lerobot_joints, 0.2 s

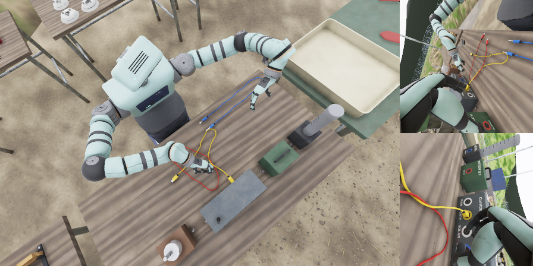R joints 128 52 -103 109 69 -55 61, 610 -26 92, 42 -22 -88, 60 80 9, 16, tips 14 19 91, 14 60 92, 6 37 62. L joints 85 91 -32 85 160 -108 -35, 546 349 253, 34 0 -94, 0 100 0, 81, tips 13 10 103, 18 -89 104, 3 -90 105. Torso joints 110. Base. Camera 740 -49 944, -33 14 -93, 61 79 -10
{"right_j1.pos": 128.1, "right_j2.pos": 51.9, "right_j3.pos": -103.0, "right_j4.pos": 108.9, "right_j5.pos": 69.0, "right_j6.pos": -55.2, "right_j7.pos": 60.7, "right_grip.pos": 20, "right_thumb_x.pos": 14.2, "right_thumb_y.pos": 19.4, "right_thumb_z.pos": 90.6, "right_index_x.pos": 14.4, "right_index_y.pos": 59.6, "right_index_z.pos": 91.8, "right_middle_x.pos": 5.5, "right_middle_y.pos": 36.7, "right_middle_z.pos": 62.1, "left_j1.pos": 84.8, "left_j2.pos": 91.2, "left_j3.pos": -32.1, "left_j4.pos": 85.2, "left_j5.pos": 160.3, "left_j6.pos": -107.8, "left_j7.pos": -34.5, "left_grip.pos": 100, "left_thumb_x.pos": 12.7, "left_thumb_y.pos": 10.3, "left_thumb_z.pos": 103.3, "left_index_x.pos": 17.8, "left_index_y.pos": -89.0, "left_index_z.pos": 104.3, "left_middle_x.pos": 3.4, "left_middle_y.pos": -89.5, "left_middle_z.pos": 105.2, "t1.pos": 110.1, "forward.pos": 0.0, "left.pos": 0.0, "turn_left.pos": 0.0}

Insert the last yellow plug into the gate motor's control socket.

{"right_j1.pos": 132.6, "right_j2.pos": 52.6, "right_j3.pos": -106.5, "right_j4.pos": 117.0, "right_j5.pos": 74.5, "right_j6.pos": -73.5, "right_j7.pos": 80.8, "right_grip.pos": 21, "right_thumb_x.pos": 14.3, "right_thumb_y.pos": 18.7, "right_thumb_z.pos": 90.6, "right_index_x.pos": 14.4, "right_index_y.pos": 60.0, "right_index_z.pos": 91.7, "right_middle_x.pos": 5.5, "right_middle_y.pos": 36.7, "right_middle_z.pos": 62.2, "left_j1.pos": 84.8, "left_j2.pos": 91.2, "left_j3.pos": -32.1, "left_j4.pos": 85.3, "left_j5.pos": 160.3, "left_j6.pos": -107.8, "left_j7.pos": -34.5, "left_grip.pos": 100, "left_thumb_x.pos": 12.7, "left_thumb_y.pos": 10.3, "left_thumb_z.pos": 103.3, "left_index_x.pos": 17.8, "left_index_y.pos": -89.0, "left_index_z.pos": 104.3, "left_middle_x.pos": 3.4, "left_middle_y.pos": -89.5, "left_middle_z.pos": 105.2, "t1.pos": 110.2, "forward.pos": 0.3, "left.pos": 0.0, "turn_left.pos": 0.0}
